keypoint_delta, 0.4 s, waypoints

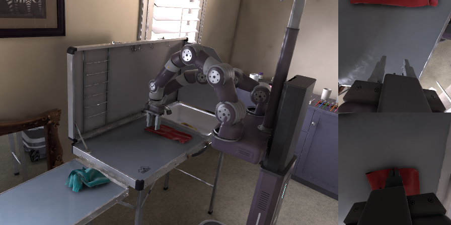R -15 768 1683, -15 98 9, 47 0 88, 2. L -12 665 1437, 1 100 0, 80 -1 -60, 44. Base. Camera 1580, 4 37 93, 99 -11 0

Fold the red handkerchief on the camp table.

R511492519499500493504500500 L500500500500500500500500500 B500500500
